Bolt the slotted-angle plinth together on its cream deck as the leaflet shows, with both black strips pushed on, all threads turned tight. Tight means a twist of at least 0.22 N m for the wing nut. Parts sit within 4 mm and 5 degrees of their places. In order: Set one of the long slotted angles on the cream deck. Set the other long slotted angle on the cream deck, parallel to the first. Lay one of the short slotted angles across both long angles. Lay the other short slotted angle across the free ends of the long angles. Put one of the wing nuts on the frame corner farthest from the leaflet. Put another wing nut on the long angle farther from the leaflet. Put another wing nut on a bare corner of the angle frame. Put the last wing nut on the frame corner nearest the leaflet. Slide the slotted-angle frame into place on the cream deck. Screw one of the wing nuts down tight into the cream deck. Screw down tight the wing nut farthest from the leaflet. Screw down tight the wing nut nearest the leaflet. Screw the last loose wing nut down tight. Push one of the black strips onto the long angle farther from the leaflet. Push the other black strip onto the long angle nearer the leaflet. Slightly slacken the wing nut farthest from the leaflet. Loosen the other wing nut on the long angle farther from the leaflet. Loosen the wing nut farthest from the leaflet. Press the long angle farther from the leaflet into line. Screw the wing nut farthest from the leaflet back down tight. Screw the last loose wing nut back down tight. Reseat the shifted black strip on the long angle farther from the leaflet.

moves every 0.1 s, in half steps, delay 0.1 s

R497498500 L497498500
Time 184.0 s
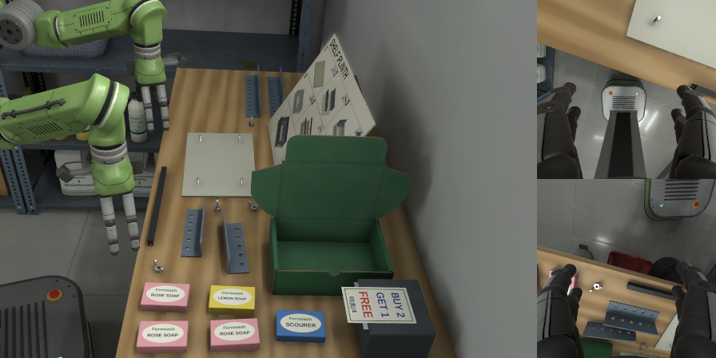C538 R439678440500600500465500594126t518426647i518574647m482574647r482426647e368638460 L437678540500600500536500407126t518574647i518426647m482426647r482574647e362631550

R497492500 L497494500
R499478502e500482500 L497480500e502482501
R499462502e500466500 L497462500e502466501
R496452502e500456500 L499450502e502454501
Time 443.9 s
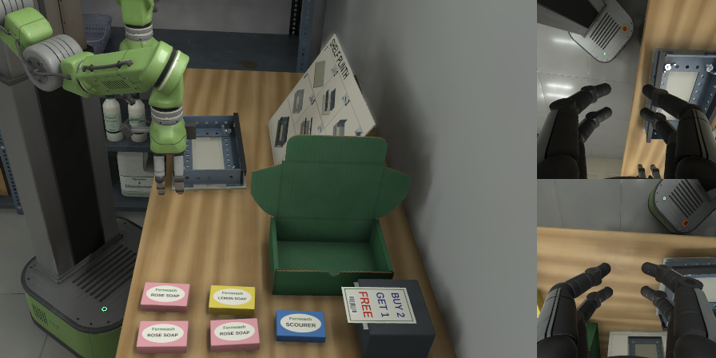C538 R459676470500600500487500599039t519472647i518528647m482528647r482472647e395633508 L435664534500600500599500514040t518528646i518472647m482472646r482528647e420628605

L498500503
hold
hold
hold
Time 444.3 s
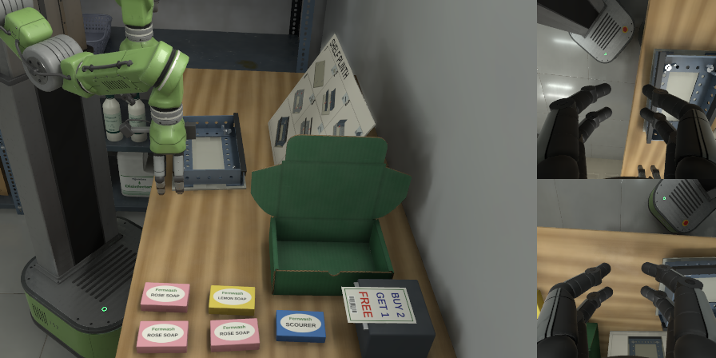C538 R459676470500600500487500599039t519472647i518528647m482528647r482472647e395633508 L434665535500600500599500514040t518528646i518472647m482472646r482528647e420628606

hold
hold
hold
hold
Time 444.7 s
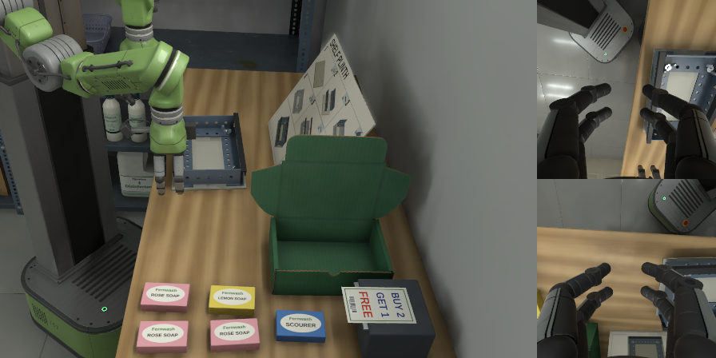C538 R459676470500600500487500599039t519472647i518528647m482528647r482472647e395633508 L435665534500600500599500514040t518528646i518472647m482472646r482528647e420628605

hold
hold
hold
hold
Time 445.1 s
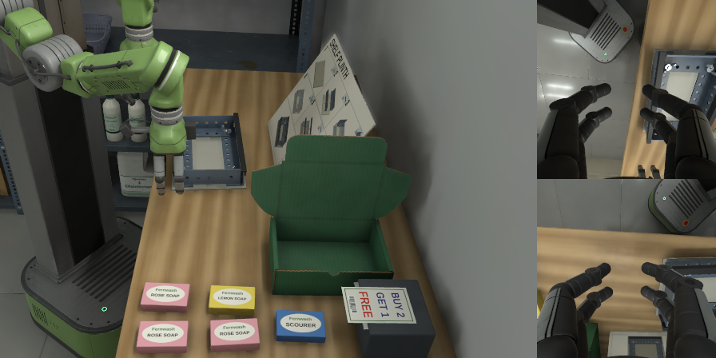C538 R459676470500600500487500599039t519472647i518528647m482528647r482472647e395633508 L435665534500600500599500514040t518528646i518472647m482472646r482528647e420628605

done
